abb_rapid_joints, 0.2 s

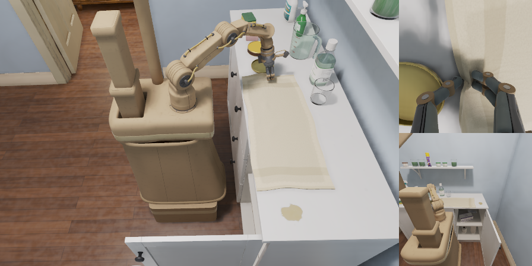R joints -32 59 56 -32 68 111, 460 200 878, 21 -10 -97, -3 -99 10, 13, tips 0 -12 119, 10 16 121, -10 16 121. Torso joints 430. Camera 157 -805 1749, -3 61 -79, 100 -1 -4
MoveAbsJ [-32.1,59.0,56.4,-32.1,67.9,110.9], vmax, fine, tool0;
g_MoveTo 13.5;
Set_thumb [0.0,-12.3,118.9];
Set_index [9.7,15.6,121.0];
Set_middle [-9.7,15.6,121.1];
Set_torso [430.4];

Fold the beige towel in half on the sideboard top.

MoveAbsJ [-31.9,58.9,56.6,-32.1,67.9,110.7], vmax, fine, tool0;
g_MoveTo 5.2;
Set_thumb [0.0,-8.5,118.1];
Set_index [9.7,10.6,121.0];
Set_middle [-9.7,11.0,120.3];
